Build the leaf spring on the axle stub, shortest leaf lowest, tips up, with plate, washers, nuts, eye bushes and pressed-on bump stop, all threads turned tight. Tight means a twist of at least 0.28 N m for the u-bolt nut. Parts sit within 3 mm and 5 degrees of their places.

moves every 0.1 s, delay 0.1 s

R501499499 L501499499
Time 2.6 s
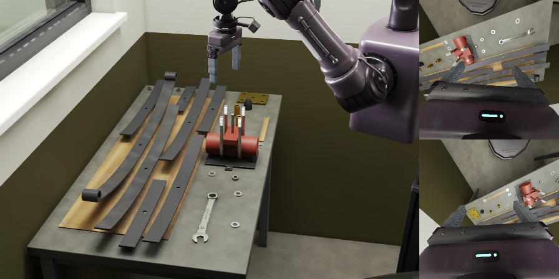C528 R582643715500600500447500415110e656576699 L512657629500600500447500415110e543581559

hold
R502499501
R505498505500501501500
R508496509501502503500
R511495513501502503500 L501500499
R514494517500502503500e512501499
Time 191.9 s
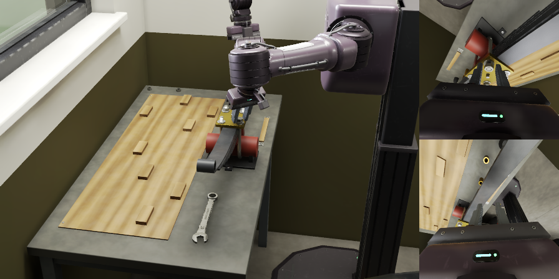C528 R532689740510597477591500541029e593609782 L524708659484594531413501451029e526625564

L502499497482458484500e485472560
L503499496484459483483e493471549
L502499497491473489500e498484526
L501499498497490496500
hold
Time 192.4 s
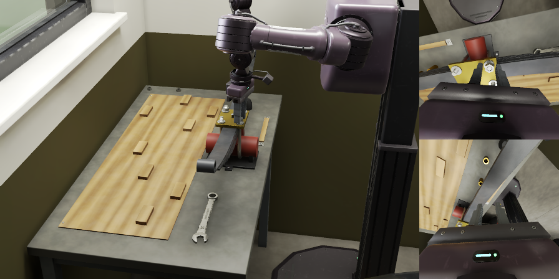C528 R532689741510597477591501541029e593609782 L524708659499600500459499409029e519614590

hold
hold
L501500498500505500500
L501500498500525500500
L501500498500546500500e501492502
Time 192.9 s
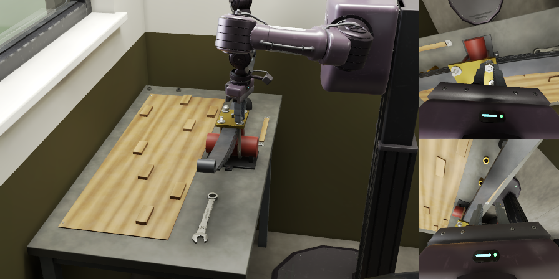C528 R532689741510597477591501541029e593609782 L524708659500600500452499412018e519614590

L501500498500555500500
L501500498500557500500e502489504
L501500498500557500500
L501500498499557500500e503486507
L501500498499558500500
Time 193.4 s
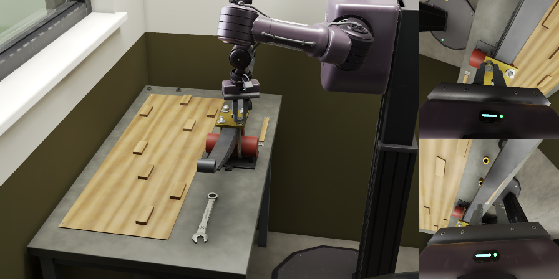C528 R532689741510597477591501541029e593609782 L524708659500600500400500497018e520609591

L500500498499558500500
L500500498499557500500e503487506
L500500498500557500500
L500500498500557500500e505486509
L500500498499557500500
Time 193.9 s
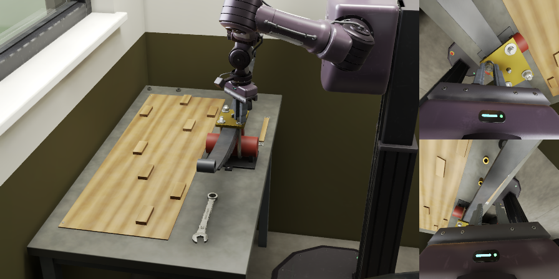C528 R532689741510597477591501541029e593609782 L524708659500600500451500587018e522601594

L500500498499557501500
L500500498500558501500e506486510
L500500499500558500500
L500500499500557500500
L500500499500557500500e507487511
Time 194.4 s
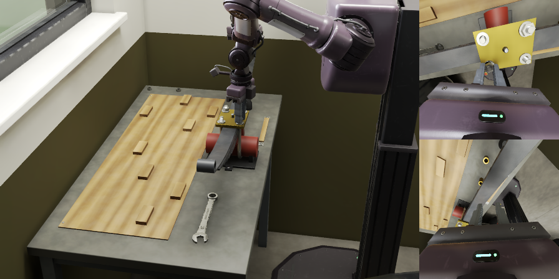C528 R532689741510597477591501541029e593609782 L524708659500600500554500584018e525593599

L500500499500558501500
L500500499500557501500e503495506
L500500499500557500500
L500500499500557500500e500501502
L500500499500557500500e499503501
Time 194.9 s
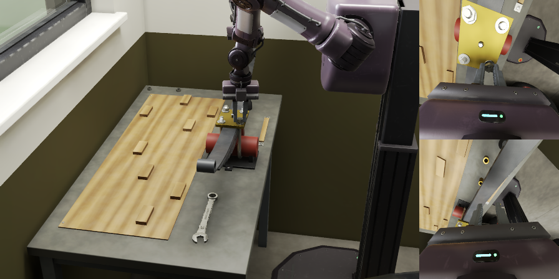C528 R532689740510597477591500541029e593609782 L524708658500600500600500491018e528588602

L501500499500557500500e498504500
L501500499500558501500
L501500499500558500500e500500503
L501500499500554500510
L501500499500533500500
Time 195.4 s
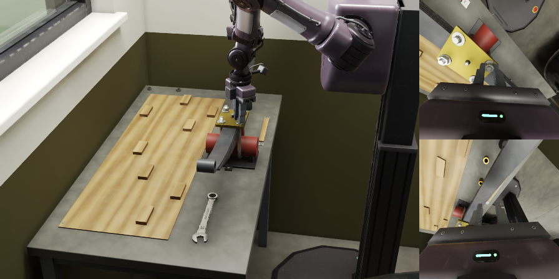C528 R532689741510597477591501541029e593609782 L524708659500600500539500408018e528588602

hold
L501500499500502500500
L501500499500496500500
L501499499500476500500
L501499499500454501500
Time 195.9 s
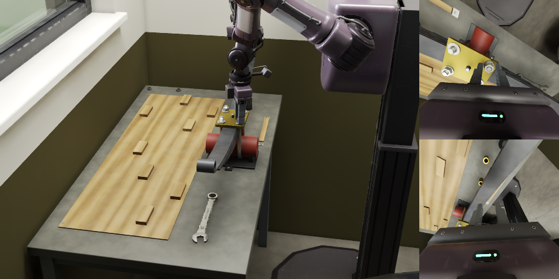C528 R532689741510597477591500541029e593609782 L524709659500600500527500404028e528587603

L501500499500444501500
L501500498501443500500
L500499499501442500500
L501499499500442500500e494514494
L501500499500443500500
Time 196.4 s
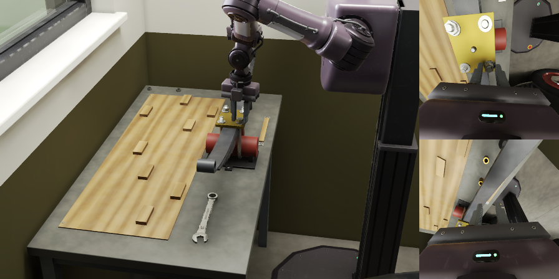C528 R532689740510597477591500541029e593609782 L524708659500600500597500476028e524595598

L501500499500443500500
L501499499500442500500
L501499499500442501500e495513496
L500500499500442501500
L501500499500443500500e496512495
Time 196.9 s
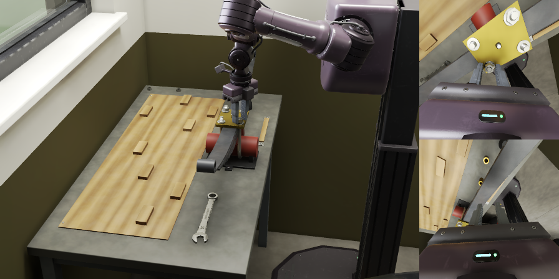C528 R532689740510597477591501541029e594609782 L524708659500600499566501575028e521603594

L501500498501443500500
L501499499501442501500
L501500499500442500500e497511497
L501500499500443500500
L501499499500443500500e499503500
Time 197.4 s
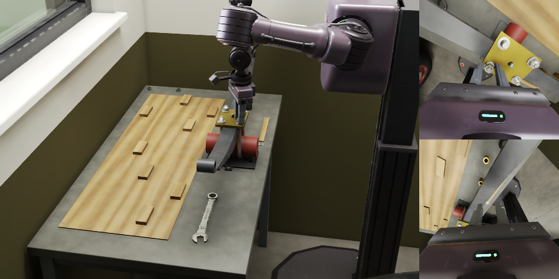C528 R532689740510597477591501541029e593609782 L524709659500600500464500593028e520610591

L501499499500442500500e500499502
L501499499500442500500e500501502
L501500499500443500500e500499501
L501500499501443500500e500501500
L501499499501442500500e500500500
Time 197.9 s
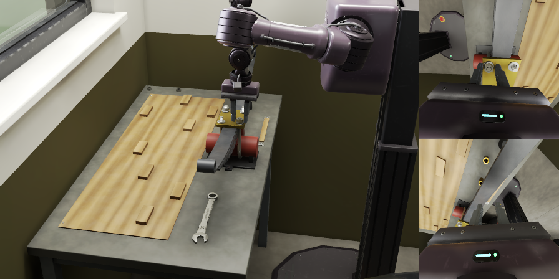C528 R532689741510597477591501541029e594609782 L524709659500600500401500512028e519610591

L501500498500442500500e500499502
L501499498500447500484
L501499499500467500500
L501500499500488500500
hold
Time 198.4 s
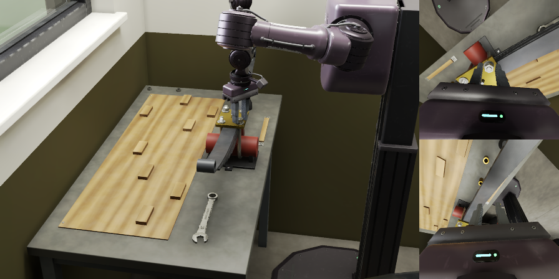C528 R532689741510597477591500541029e593609782 L524708659500600500425500434027e519612591

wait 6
L501500498
hold
hold
L501500497500524500500
L501500497500548500500e502489504
L501500497500557500500
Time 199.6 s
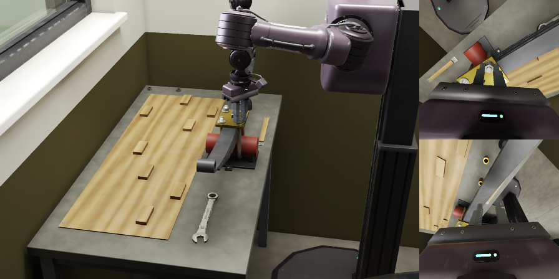C528 R532689741510597477591501541029e593609782 L524709659500600500417500444018e519611591

L501500498500558500500
L501500498500559500500e503487506
L501500498500558500500
L501500497499558500500e504486508
L501500497499559500500
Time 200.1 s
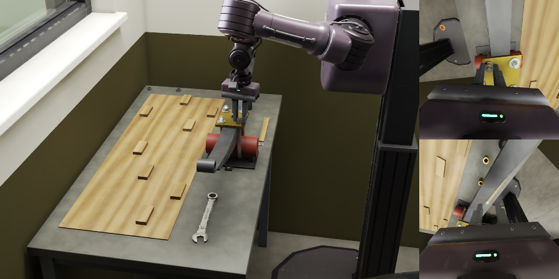C528 R532689741510597477591500541029e593609782 L524709659500600500412500547018e521604593

L501500497500558500500e505486508
L501500497500558500500
L501500497499558501500
L501500498499558501500e506485511
L501500498500558500500
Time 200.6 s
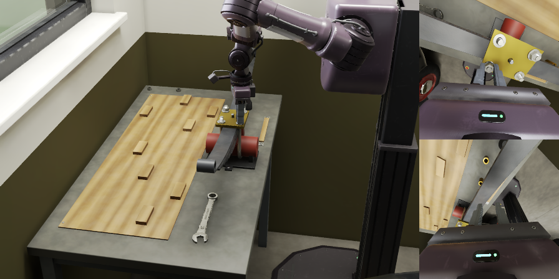C528 R532689741510597477591501541029e593609782 L524709659500600500501500600018e523597597

L501500498500559500500
L501500498499559500500e507486513
L501500498499558500500
L501500498500558500500e503495506
L501500498500558500500e499502500
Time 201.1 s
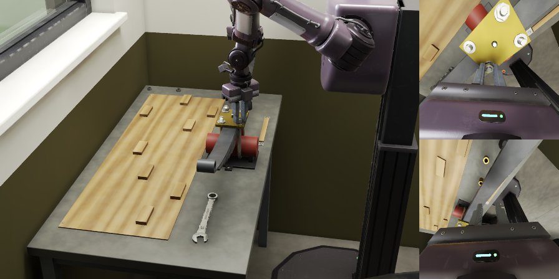C528 R532689741510597477591501541029e593609782 L524709659500600500590500545018e527589602

L501500498500557500500e500501502
L501500498500557500500e500500502
L501500498500558501500e500500503
L501500498500558500500e498503500
L501500498500558500500
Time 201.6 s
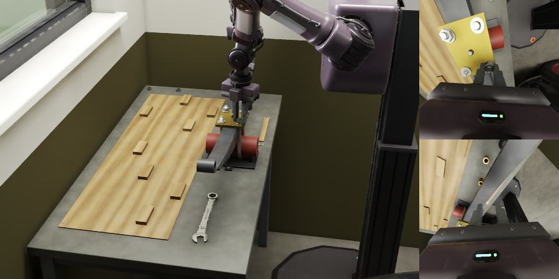C528 R532689741510597477591501541029e593609782 L524709659500600500581500441018e527589602

L501500498500554500510
L501500498500534500500
hold
hold
hold
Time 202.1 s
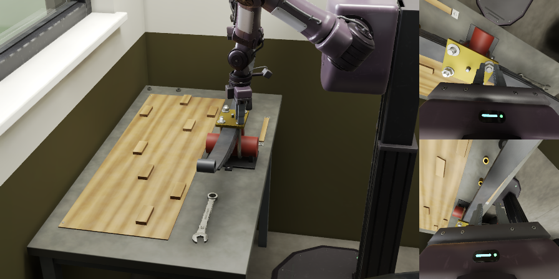C528 R532689741510597477591501541029e593609782 L524709659500600500520500402025e529587604

L501499499500500501500
L501499499500496501500
L501499500500476500500
L501499499500454500500
L501500498500444500500
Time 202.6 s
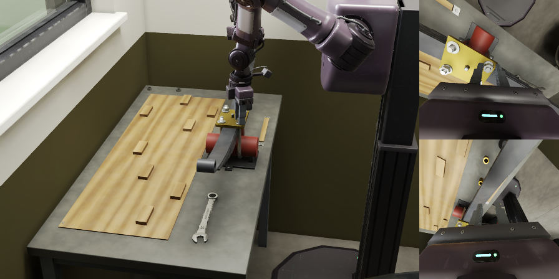C528 R532689741510597477591501541029e593609782 L524709658500600500535500406028e528588603

L501500499501442500500
L500500499501443500500
L501499499500443500500
L501499499500442500500e495512495
L501500499500442501500
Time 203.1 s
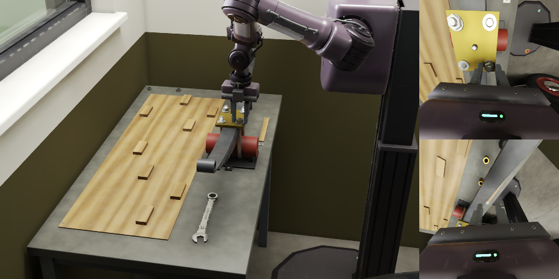C528 R532689740510597477591500541029e593609782 L524709658500600500599500486028e524596597

L501500499500443501500
L501499499500443500500
L500499499501442500500
L501500499501442500500e496513495
L501500499500443500500
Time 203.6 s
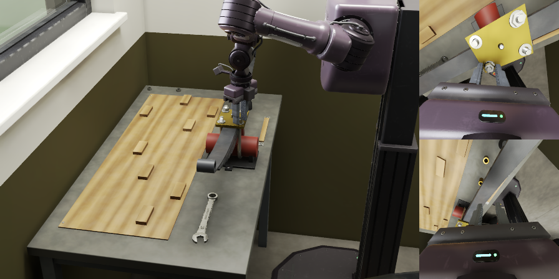C528 R532689741510597477591501541029e593609782 L524709658500600500558500582028e521604593

L501499499500443500500
L501500499500442500500
L501500499500442500500e498511498
L501499499500442500500
L501499499500443500500e500500501
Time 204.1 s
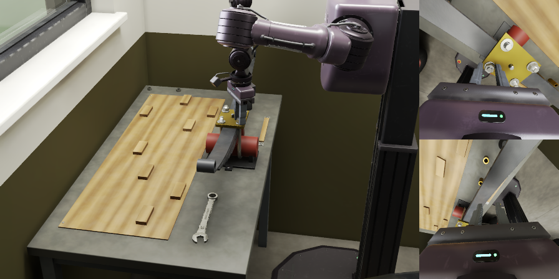C528 R532689741510597477591500541029e593609782 L524709658500600500454500589028e519611591

L501499499500443501500
L501499499500443501500e500498502
L501500499501442500500e500498500
L500500499501442500500e500502501
L501500499500442500500e500499503
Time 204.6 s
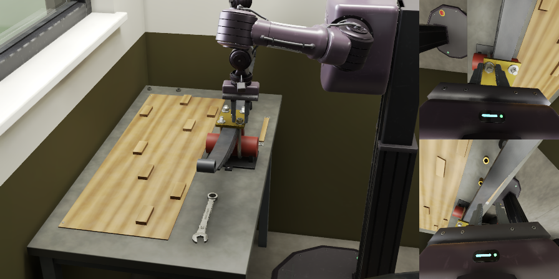C528 R532689741510597477591501541029e594609782 L524709658499600500400499501028e519611591

L501499499500446500484e500498502
L501499499500467500500
L501500498500488500500
hold
hold
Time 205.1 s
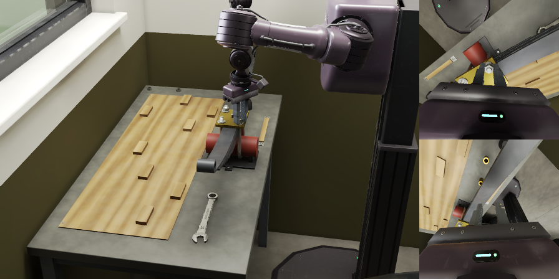C528 R532689741510597477591501541029e593609782 L524709658500600499426499433019e519611591

hold
L500499499500505500500
L500499499500525500500
L501499499500546500500
L501499499500556500500e502487503
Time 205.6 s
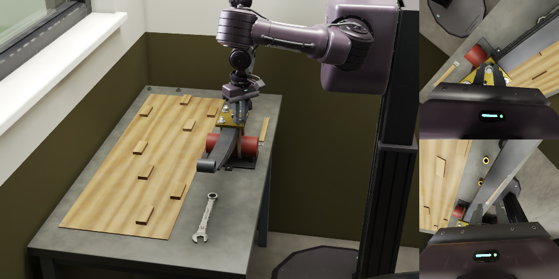C528 R532689740510597477591501541029e593609782 L524709658500600499411499454018e519610591

L501499499500557500500
L501499499500557500500e503487505
L501499499500558500500
L502499499500558500500e504487507
L502499499499558500500
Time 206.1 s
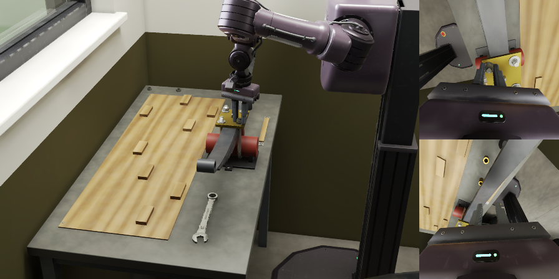C528 R532689741510597477591500541029e593609782 L524709658500600500418500557018e521604593

L502499498499558500500e505485509
L502499498500557500500
L502499498500557500500
L502499498499558500500e506486511
L502499498499558500500
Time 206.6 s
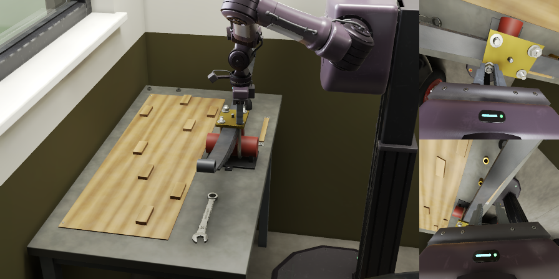C528 R532689741510597477591500541029e594609782 L524709659500600500512500599018e523596597

L502499497499558500500e508485512
L502499497499558500500
L502499497499557500500e503494506
L502499497499557500500e501498504
L502499496499558500500e499502501
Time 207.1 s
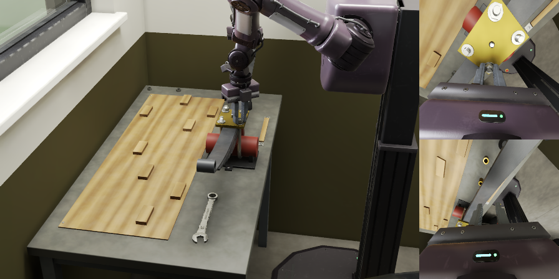C528 R532689741510597477591501541029e594609782 L524709659500600500594500535018e527590602

L502499496499558500500e501499503
L501499496499558500500e500500502
L501499496499557501500e499502501
L501499496499557501500e499501502
L501499497499558500500e503495507
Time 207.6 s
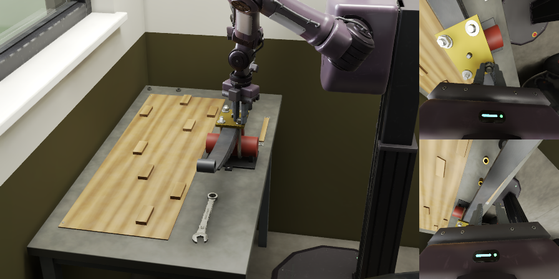C528 R532689741510597477591501541029e594609782 L524709659500600500574500433018e527590602

L500499497499554500510
L500499497499533500500
L500499497499512501500
hold
L501500498500499500500
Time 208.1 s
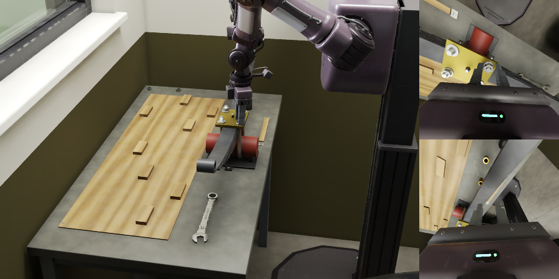C528 R532689741510597477591501541029e593609782 L524709658499600500520500402028e529587604

hold
hold
hold
hold
L501499499500476500500
L501499499500452500500
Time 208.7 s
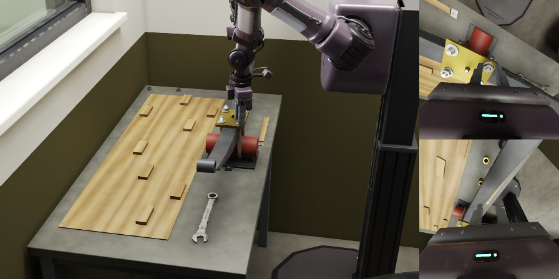C528 R532689741510597477591501541029e593609782 L524709658500600500525500403028e529587604

L500500499501443500500e492514491
L500500499501442500500
L501499499500443500500
L501499499500443500500
L501500499500443501500
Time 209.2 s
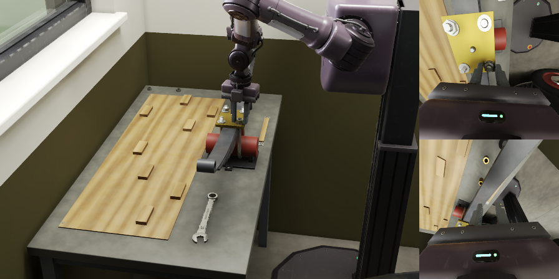C528 R532689740510597477591501541029e593609782 L524709658500600500597500476028e525594599

L501500499500442501500e494514495
L501499499500442500500
L501499499500442500500
L501500499500443500500e496512496
L501500499501443500500
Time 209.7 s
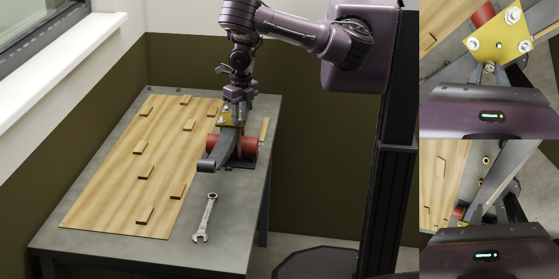C528 R532689741510597477591501541029e593609782 L524709658500600500566500575028e521602595

L501499499500443501500
L501499499500442500500
L501500499501442500500e497513495
L501500498500442500500
L501499498500443500500
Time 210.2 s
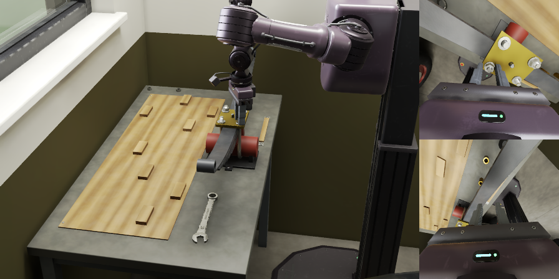C528 R532689741510597477591501541029e593609782 L524709658500600500464500593028e520609591

L501499499500443500500e500501501
L501500499500442500500e500498502
L501499500500442501500e499501501
L501499499500442500500e500499501
L501500499500443500500e500500502
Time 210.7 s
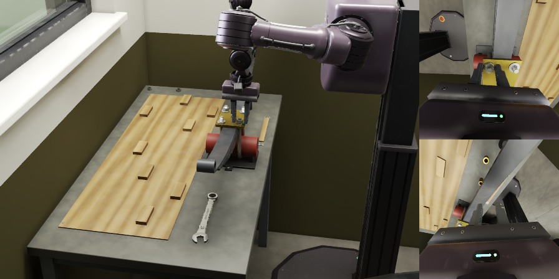C528 R532689741510597477591501541029e593609782 L524709658500600500401500511028e519612591

L500500499500443500500e500499502
L501499499501446500484e500500500
L501499499501466500500
hold
hold
